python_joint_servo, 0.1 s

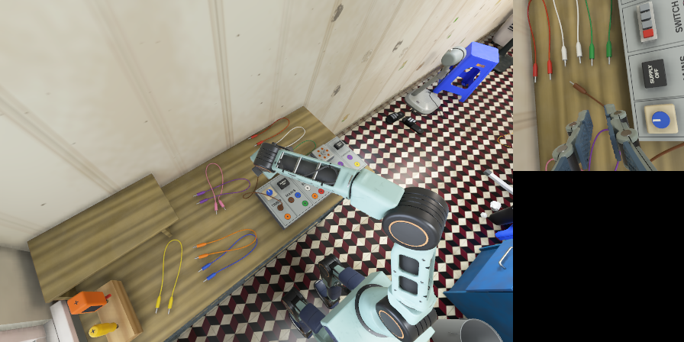R joints 6 29 22 88 -37 54 -65, 638 15 155, 31 -27 -91, -95 -16 -28, 20. Torso joints 308. Base. Camera 314 325 952, 36 -30 -88, -58 -81 4
arm.servo_j([0.102, 0.513, 0.377, 1.543, -0.649, 0.943, -1.143])
arm.gripper.move(0.020)
torso.move(0.308)
base.move(0.000, 0.000, 0.000)

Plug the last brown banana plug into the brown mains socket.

arm.servo_j([0.020, 0.523, 0.315, 1.657, -0.887, 0.810, -1.138])
